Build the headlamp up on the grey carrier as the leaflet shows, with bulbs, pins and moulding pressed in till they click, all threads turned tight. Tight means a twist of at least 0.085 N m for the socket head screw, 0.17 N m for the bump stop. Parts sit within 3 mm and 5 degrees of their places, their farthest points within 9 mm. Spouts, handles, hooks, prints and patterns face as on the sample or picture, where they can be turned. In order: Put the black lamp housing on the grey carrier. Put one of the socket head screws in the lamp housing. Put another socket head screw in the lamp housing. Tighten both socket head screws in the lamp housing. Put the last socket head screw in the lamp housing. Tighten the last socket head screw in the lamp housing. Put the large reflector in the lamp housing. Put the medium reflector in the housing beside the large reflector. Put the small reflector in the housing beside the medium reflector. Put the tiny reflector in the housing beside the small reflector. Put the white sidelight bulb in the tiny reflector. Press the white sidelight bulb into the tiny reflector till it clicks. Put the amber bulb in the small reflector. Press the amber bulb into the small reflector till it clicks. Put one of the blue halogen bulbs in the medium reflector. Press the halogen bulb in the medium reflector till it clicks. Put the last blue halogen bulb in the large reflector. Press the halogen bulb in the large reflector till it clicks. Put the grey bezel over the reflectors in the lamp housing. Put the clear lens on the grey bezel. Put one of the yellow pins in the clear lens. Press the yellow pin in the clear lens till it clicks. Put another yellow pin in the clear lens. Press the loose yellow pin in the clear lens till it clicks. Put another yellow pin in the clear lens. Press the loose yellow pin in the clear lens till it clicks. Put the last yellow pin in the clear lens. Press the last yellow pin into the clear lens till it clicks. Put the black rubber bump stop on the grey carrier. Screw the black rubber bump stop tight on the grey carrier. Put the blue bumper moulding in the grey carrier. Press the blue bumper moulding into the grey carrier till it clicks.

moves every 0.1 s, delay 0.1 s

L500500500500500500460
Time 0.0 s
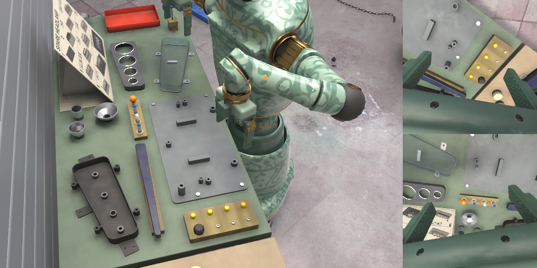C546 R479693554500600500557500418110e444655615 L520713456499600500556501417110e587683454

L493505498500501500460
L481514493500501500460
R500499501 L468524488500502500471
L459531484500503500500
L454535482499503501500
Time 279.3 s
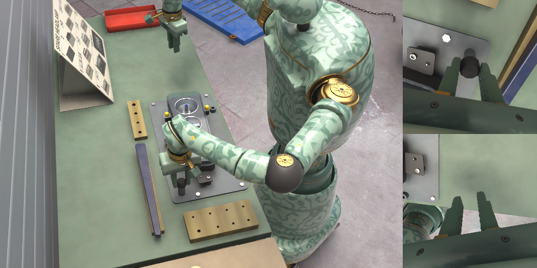C546 R474733580500600500440500580022e503694644 L484759448500600500401500490029e546703412

L501500501500555499500
L501500502500556499500
L501500502500556499500
L501500502500556499500
L501500502500556499500
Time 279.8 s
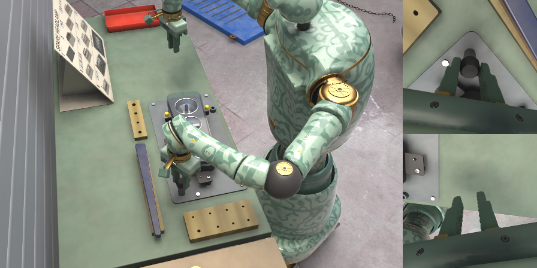C546 R474733579500600500440500580022e503694644 L484760448500600500430500572029e546708412

L501500502500555499500
L501500502500556500500
L501500502500556500500
L501500502500556500500
L501500502500556500500
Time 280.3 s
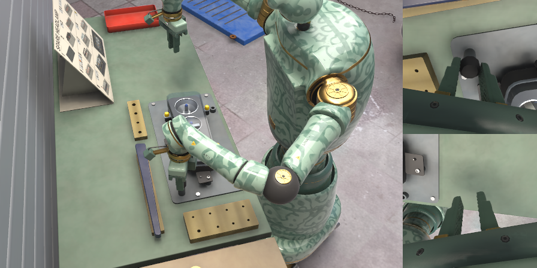C546 R474733580500600500440500580022e503694644 L484760448500600500523500597029e546714413

L501500502500556500500
L501500502500544500500
L501500502500522500500
hold
L501500502500501500500
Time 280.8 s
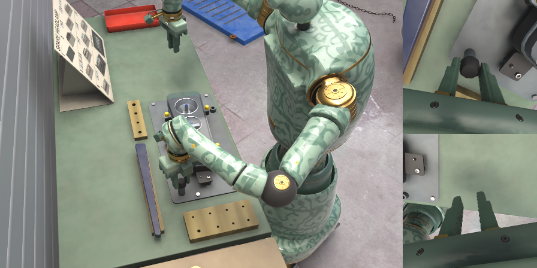C546 R474733580500600500440500580022e503694644 L484760448500600500586500552029e545719414

hold
hold
L501500502500500500510
L501500502500500500509
hold
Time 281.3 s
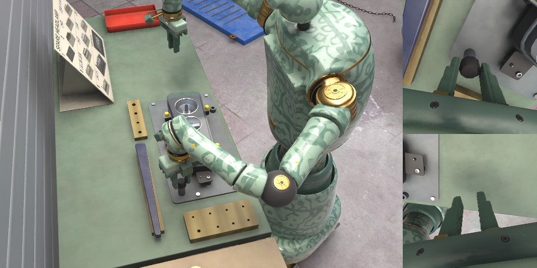C546 R474733580500600500440500580022e503694644 L484760449500600500586500551039e545720414

hold
L500499500500487500500
L500499500500466500500
L500499500500451500500
L501499500500445500500
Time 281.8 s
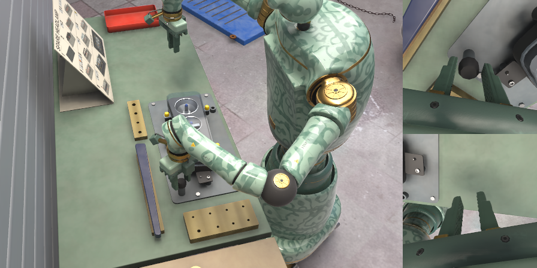C546 R474733580500600500440500580022e503694644 L484760449500600500559499581038e545717413

L501499500500445500500
L501499500499445500500
L500499500499445500500
L500499500500444500500
L501500499500444500500
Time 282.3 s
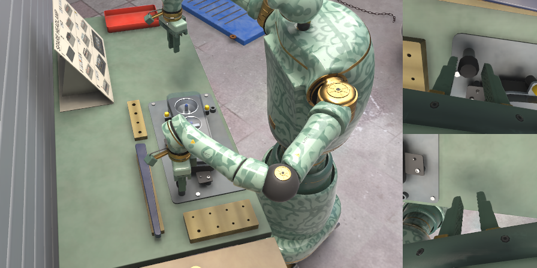C546 R474733580500600500440500580022e503694644 L484760449501600500463500593038e545710412

L501500500500445500500
L501499500500445500500
L500499500500445500500
L500499500500445500500
L500499500500444500500
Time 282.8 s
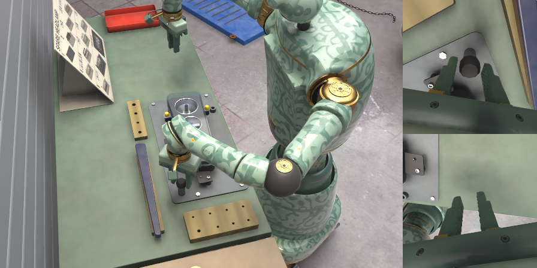C546 R474733580500600500440500580022e503694644 L483760449500600501402500520038e546705412

L501499500500444499500e499485501
L501500500500445499500
L501499500499445500500
L501499500499445500500
L500499500500445500500
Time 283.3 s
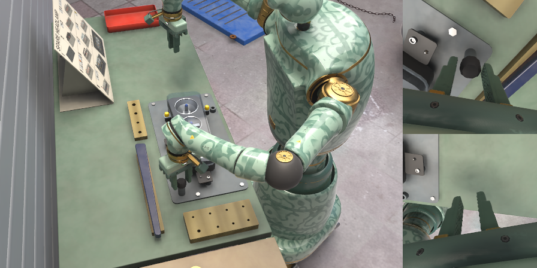C546 R474733580500600500440500580022e503694644 L484760449501600500431501428038e545698412

L500500500500445500500
L501500500500445500500
L501499500500445500500
L500499500500444500500e500484503
L500499500500445500500
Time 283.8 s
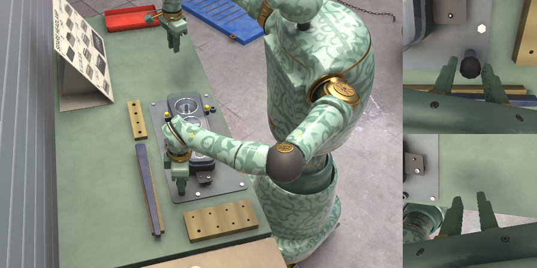C546 R474733580500600500440500580022e503694644 L484760449500600501513501401038e545694413

L500499500500445500500
L501499500500445500500
L501499500500444500500
L501500500500445500500
L500500500500456500500
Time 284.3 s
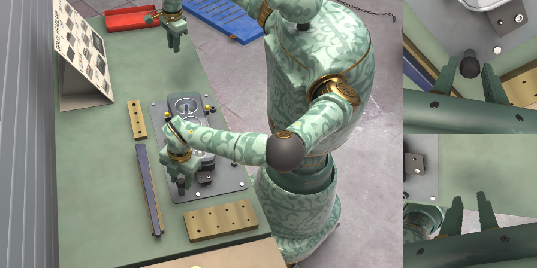C546 R474733580500600500440500580022e503694644 L484760449500600501594500466038e545685416

L500499500500478500500
L501499500500494500500
hold
hold
L500499500500501500485
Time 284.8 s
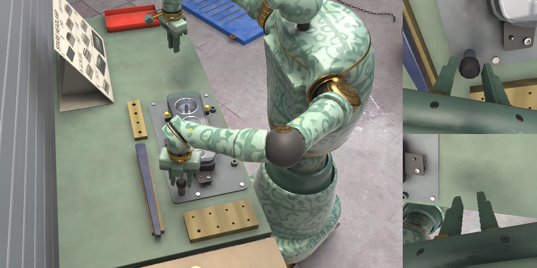C546 R474733580500600500440500580022e503694644 L484760449500600501599500486038e544684416

hold
hold
hold
L501500500500512500500
L501500500500533500500
L501500500500549500500
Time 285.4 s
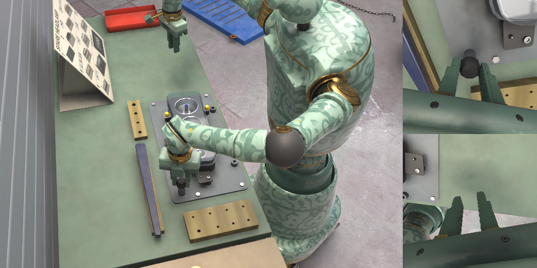C546 R474733580500600500440500580022e503694644 L484760449500600501598500480029e545684416

L501500500500555500500
L500500500500555500500e500511497
L500500500500555501500
L500500500500555501500
L500500500500556500500
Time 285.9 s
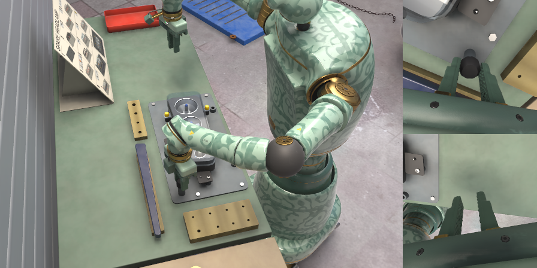C546 R474733580500600500440500580022e503694644 L484760449500600501531501405029e545692413

L500500500501555500500
L500500500501555501500
L500500500501555501500
L500500500501556500500
L500500500501556500500
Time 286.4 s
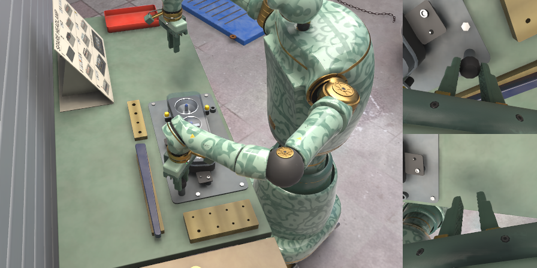C546 R474733580500600500440500580022e503694644 L484760448500600501437500422029e546699412

L500500500501556500500
L501500500501556500500
L501500500501555500500
L501500500501556500500e500508500
L501500500501555500500
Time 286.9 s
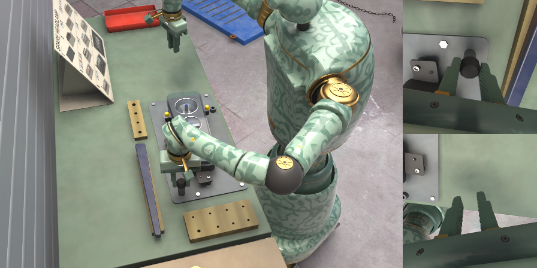C546 R474733580500600500440500580022e503694644 L484760448500600501401500511029e546704412

L501500500501556500500
L501500500501556500500
L501500500501555500500
L501500500501556500500
L501500500501556500500
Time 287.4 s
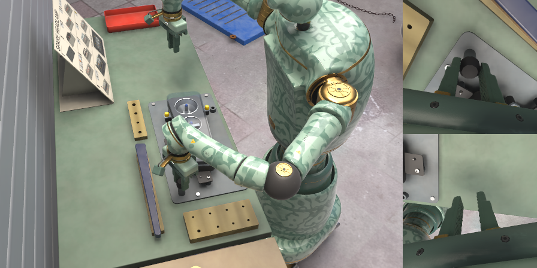C546 R474733580500600500440500580022e503694644 L484760448500600500456500590029e546710412

L501500500501556500500
L501500500501556500500
L501500500501555500500
L501500500501555500500
L501500500501556500500
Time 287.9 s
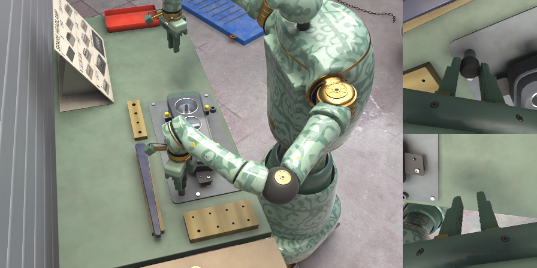C546 R474733580500600500440500580022e503694644 L484760448500600500553500585029e546717413

L501500499501543500500
L501500499501522500500
hold
hold
L501500499500500500510
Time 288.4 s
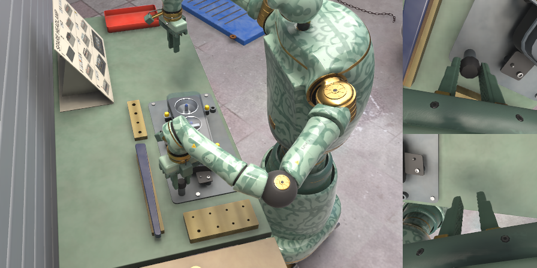C546 R474733580500600500440500580022e503694644 L484760448500600500587500549029e546719414

L501500499500499499509
L501499500501496500500
L500499501501478500500
L501499501500459500500
L501499500500448500500
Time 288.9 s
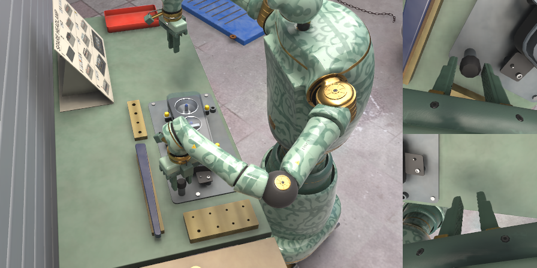C546 R474733580500600500440500580022e503694644 L484760448500600501580500559038e546719413

L501499500500447500500
L500499501500447499500
L500499501500446499500
L500500501500447500500
L501500500500447500500
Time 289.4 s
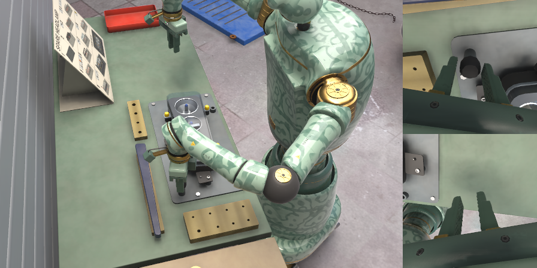C546 R474733580500600500440500580022e503694644 L484760448501600501488499599038e546711412

L501499500500447500500
L501499500500447500500
L500499500500447500500
L500500500500446499500
L500499500500447499500
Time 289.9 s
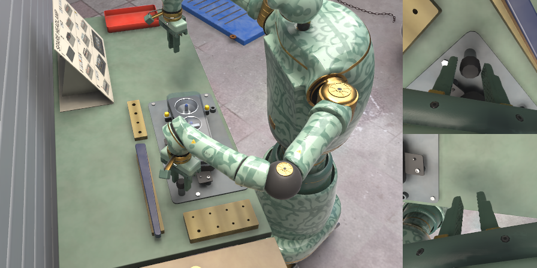C546 R474733580500600500440500580022e503694644 L484760448500600501412499547038e546706412

L501499500500446500500
L501499500500447500500e500486500
L501500500500446499500
L500499500500447499500
L500499500500446500500
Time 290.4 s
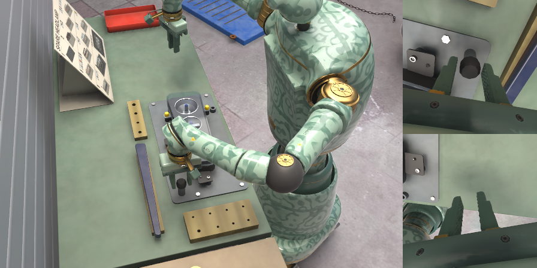C546 R474733580500600500440500580022e503694644 L484760448500600501411501454038e546700412

L501499500500447500500
L501499500500447500500
L500499501500447499500
L500499501500446499500
L501500500500447500500
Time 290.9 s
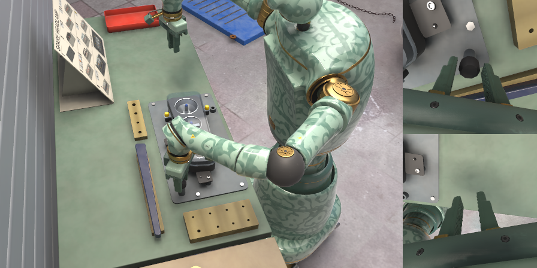C546 R474733580500600500440500580022e503694644 L484760449500600501487501401038e545694413

L501500500500447500500e500485503
L501499500500447500500
L500498500500447500500
L500499500500447500500
L500499500500450500500
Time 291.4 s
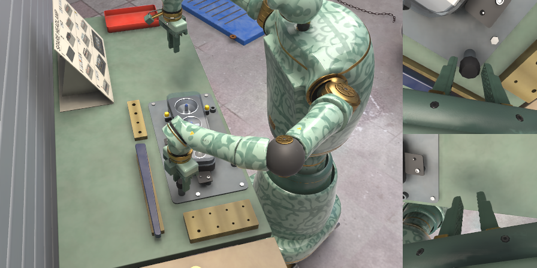C546 R474733580500600500440500580022e503694644 L484760449500600501567501426038e545688414

L501499500500468500500
L501500500500488500500
L501500500500498500500
hold
hold
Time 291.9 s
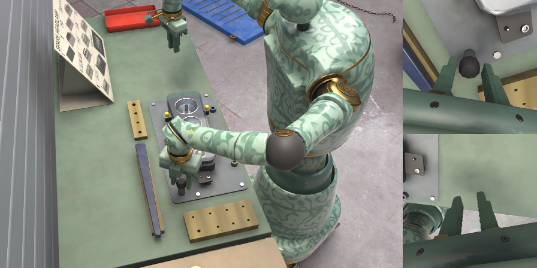C546 R474733580500600500440500580022e503694644 L484760448500600501594500466038e545685415

L500499501500501500485
hold
L501499500500500500500
hold
L501499500500503500500
L500499500500521500500
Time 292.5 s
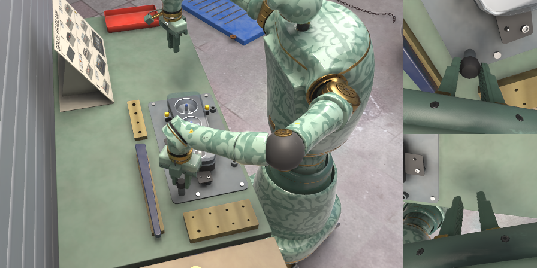C546 R474733580500600500440500580022e503694644 L484760449500600501594500465029e545685415

L500499501500541500500
L500499501500551500500
L500499501500552500500
L500499501500553500500
L500499501500553500500
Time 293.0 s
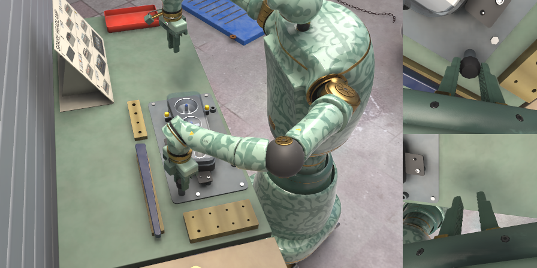C546 R474733579500600500440500580022e503694644 L484760449500600501544501410029e545692413

L500499501500553501500e502509497
L500499501500553501500
L500499501500553500500
L500499501500553500500
L500499501501553501500
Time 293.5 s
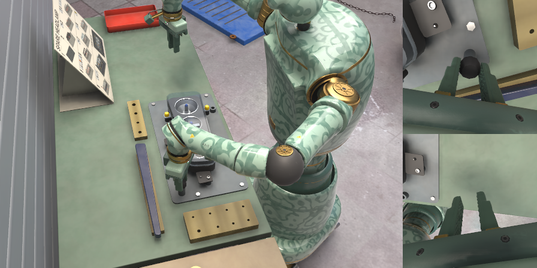C546 R474733580500600500440500580022e503694644 L484760448500600501452501412029e545697412

L500499501501553501500
L500499501500553501500
L500499501500553501500
L500499501501553500500
L500499501501553500500
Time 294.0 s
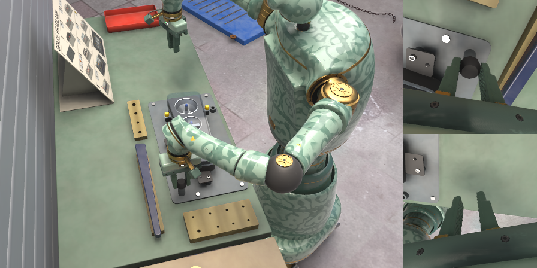C546 R474733580500600500440500580022e503694644 L484761448500600500401500489029e546704412

L500499501501553501500
L500499501501553501500
L500499501501553500500
L500499501501553500500
L500499501501553500500
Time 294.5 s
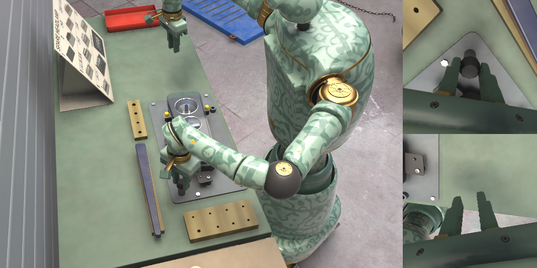C546 R474733580500600500440500580022e503694644 L484761448500600500434500575029e546710412

L500499501501553500500e501508500
L500499501501552500500
L500499501501553500500
L500499501501554500500
L500499501501554500500
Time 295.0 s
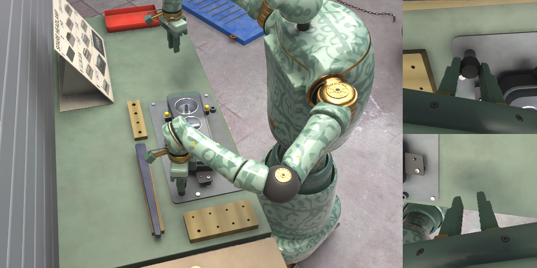C546 R474733580500600500440500580022e503694644 L484761448500600500521500598030e546715413

L501499501500556500500
L501499500501552500500
L501499500501535500500
L501500500500516500500
hold
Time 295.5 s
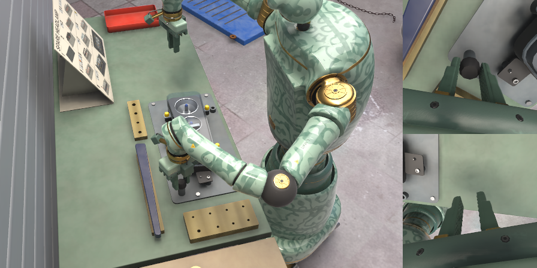C546 R474733580500600500440500580022e503694644 L483761448500600501582499558029e545719414

hold
L501500500500503501515
hold
hold
L500499500
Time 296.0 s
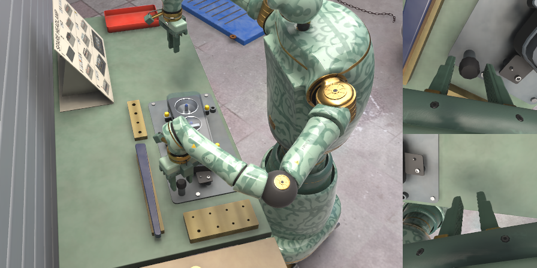C546 R474733580500600500440500580022e503694644 L484761448500600501584500555044e546719413

L500497500
L500490500
L500482500500498500500
L500477500500488500500
L499477501500477500500
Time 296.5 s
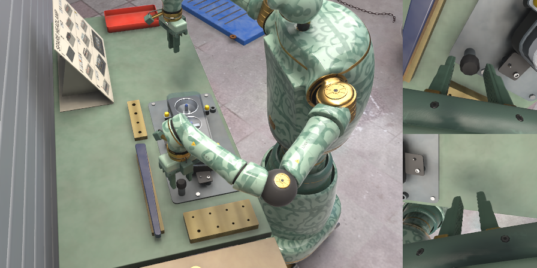C546 R474733580500600500440500580022e503694644 L483757448500600501583500555044e545717413

L495480502501467500500
L491484502501459500500
L487489503500456500500
L484493504500455500500
L483496504500455500500
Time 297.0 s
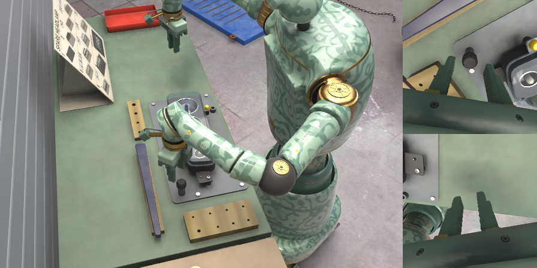C546 R474733580500600500440500580022e503694644 L479748449499600501529499596044e541705416

L482498504500455500500
L482500504500455500500
L482500504500455500500
L482500504500455500500
L482501504500455500500
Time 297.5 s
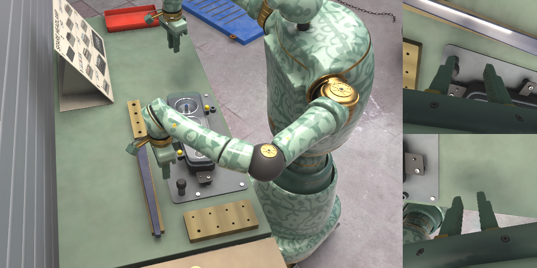C546 R474733580500600500440500580022e503694644 L469747451500600501450499587044e534700422

L482503504500455501500
L483505504500455501500e488490515
L485507504500455500500
L487509504500455500500
L490513503500456500500
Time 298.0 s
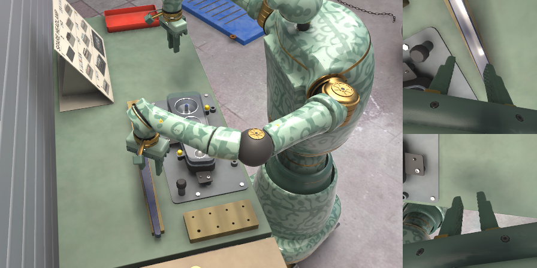C546 R474733580500600500440500580022e503694644 L461750453500600501405499531044e529696428

L493514501500459500500
L497509500500474500500
hold
hold
hold
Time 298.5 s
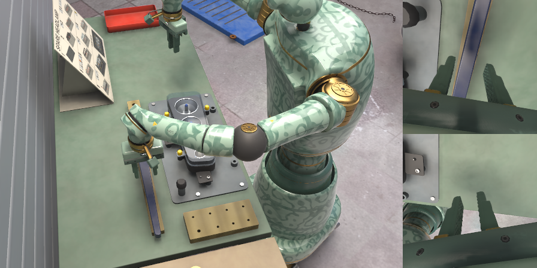C546 R474733580500600500440500580022e503694644 L458755454500600501403500476044e526697432

hold
L501510500
L502520500
L502526500
L501524500499499500500
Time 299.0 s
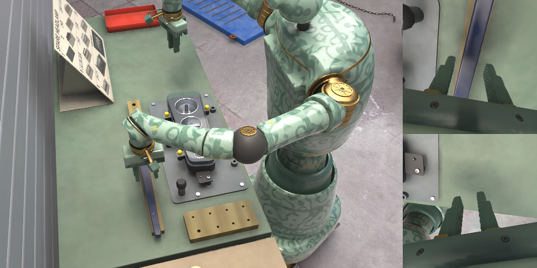C546 R474733580500600500440500580022e503694644 L458762454500600501403500477044e526701432

L501518501
L501511501
L500506500
hold
hold
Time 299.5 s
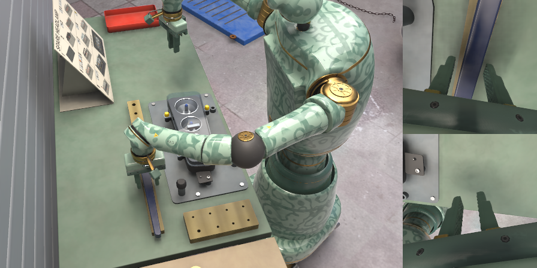C546 R474733580500600500440500580022e503694644 L458768454500600500403500475044e526704432

hold
L501499500500500500460
L501499500500500500460
L501499500500500500462
hold
L501494500
L500485500
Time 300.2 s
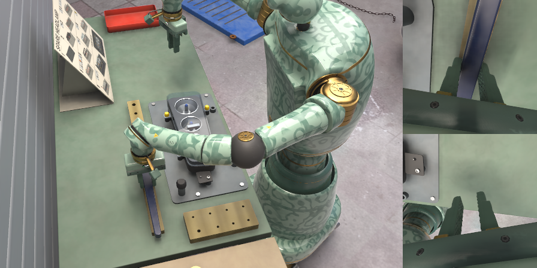C546 R474733580500600500440500580022e503694644 L458768454500600500403500475026e526704432

L500475500
L500467500e501480501
L502456501e503474500
L505445504e504469501
L514446513e508468498
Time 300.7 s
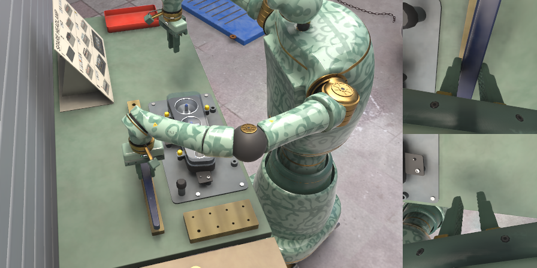C546 R474733580500600500440500580022e503694644 L458751454500600500403500476026e527693432

L526456526e512471494
L538473537e513475492
L544488543
L546498545
L547500546
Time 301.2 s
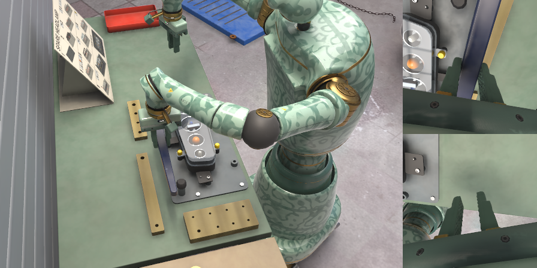C546 R474733580500600500440500580022e503694644 L474735471499600500403499476026e533680429

L548500547
L548500546
L548500546
L547500546
L547505546
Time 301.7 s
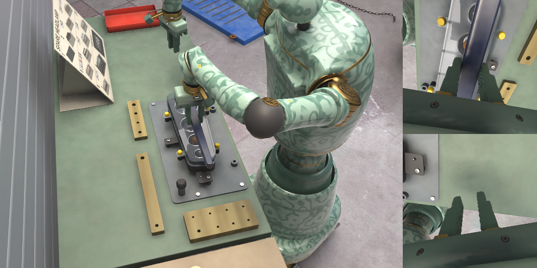C546 R474733580500600500440500580022e503694644 L498735494500600499403499476026e533673434

L545514544
L537529536
L524546523
L512551511
L506543504
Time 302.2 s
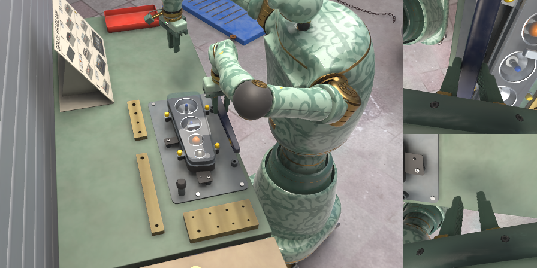C546 R474733580500600500440500580022e503694644 L515750512500600499403500475026e525677444

L503527502
L502512501
hold
hold
hold
L500506500
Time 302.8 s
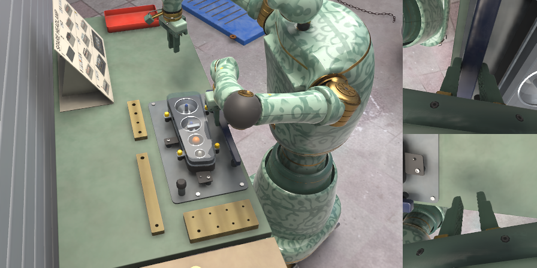C546 R474733580500600500440500580022e503694644 L515760512500600499403500475026e523682445

L499511500
L500512500
L501509500
L501508501
L500507501
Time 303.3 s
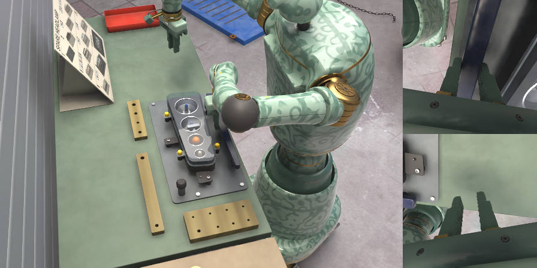C546 R474733580500600500440500580022e503694644 L515765512500600499403500475026e521686445

L500504500
hold
hold
hold
hold
L501500500500500500510
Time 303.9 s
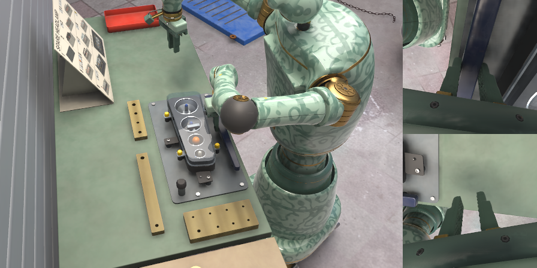C546 R474733580500600500440500580022e503694644 L515766512500600499403500475026e521687445

L501500500500500500507
hold
hold
L500499500
L500494500
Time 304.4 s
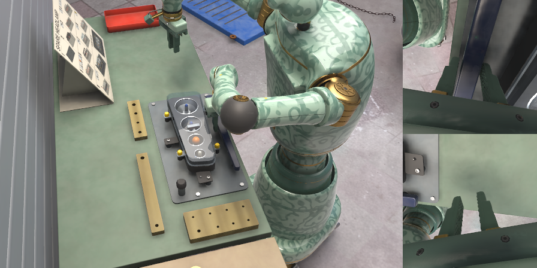C546 R474733580500600500440500580022e503694644 L515766512500600499403500475033e521687446

L500489500
L501486500
L501488500
L501493500
hold
